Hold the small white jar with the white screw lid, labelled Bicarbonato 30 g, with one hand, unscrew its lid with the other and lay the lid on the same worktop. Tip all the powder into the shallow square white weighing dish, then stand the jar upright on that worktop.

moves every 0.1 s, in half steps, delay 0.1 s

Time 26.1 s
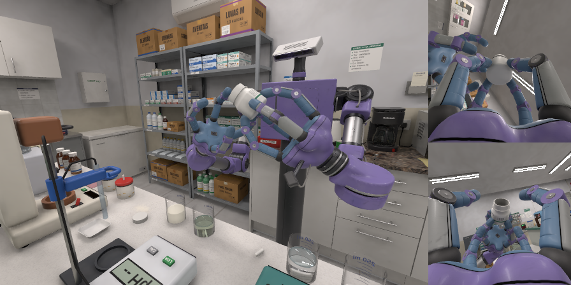C513 R511506380536431437503568427116t500432679i568500679m500568679r432500679 L527505365425442534475477406052t500536678i536500678m500464678r465500678

R513462467
R511472477
R509480482500500500500
R508484485
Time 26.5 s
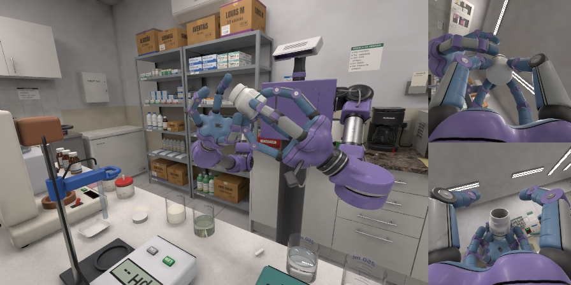C513 R513499374532428438510568427116t500432679i568500679m500568679r432500679 L527505365425442534475477406052t500536678i536500678m500464678r465500678

R505488491
R502494495
R501498497
hold
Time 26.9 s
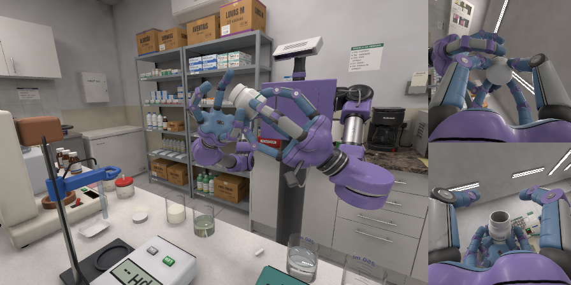C513 R514497372532428438510567427116t500432679i568500679m500568679r432500679 L527505365425443534475477406052t500536678i536500678m500464678r465500678

hold
Rm500491501r509500501
hold
Rm500491501r509500501
Rm500491500r509500500
Rm500490500r510500500
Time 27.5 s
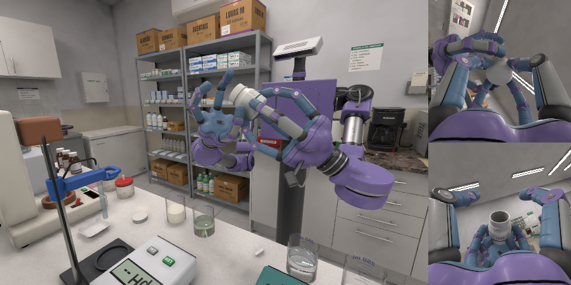C513 R514497372532428438510567427108t500432679i568500679m500559680r441500680 L527505365425443534475477406052t500536678i536500678m500464678r465500678

Rm500490499r510500499
Rm500489499r510500499
R500498500m500489498r511501498
Rr509501498
Rm498492498r508502499
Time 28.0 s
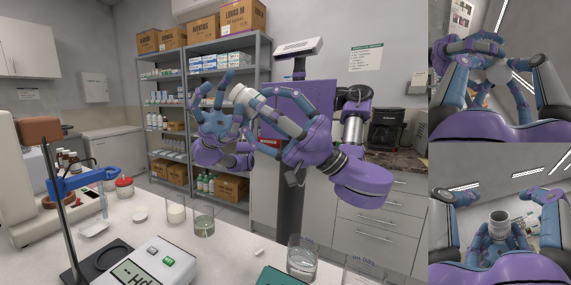C513 R514497372532428438510568427100t500432679i568500679m502552680r449498680 L527505365425442534475477406052t500536678i536500678m500464678r465500678

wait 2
Lt500488495i483500493m500516493r516500493
Lt500499500i499500500m500501500r501500500
Lt500502500i502500500m500498500r498500500
Lt500504500i504500500m500497500r497500500
